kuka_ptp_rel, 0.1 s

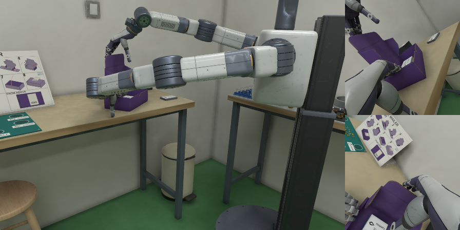R joints 104 -1 -95 42 75 -66 44, 761 19 1059, 9 0 -100, 99 5 9, 96, tips 15 -13 123, 21 106 124, 4 107 126, -13 107 122, -28 105 102. L joints 82 28 -103 41 -9 60 83, 709 138 863, 13 -49 -86, -21 84 -50, 96, tips 16 12 123, 21 -109 123, 4 -111 124, -13 -107 122, -27 -102 104. Torso joints 613. Camera 98 1114 1186, 31 -90 -31, -94 -34 3

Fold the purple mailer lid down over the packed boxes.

L: PTP_REL {A1 0.05, A2 0.03, A3 -0.02, A4 0.22, A5 -0.03, A6 -0.18, A7 0.08}
L: GRIP(91.1)
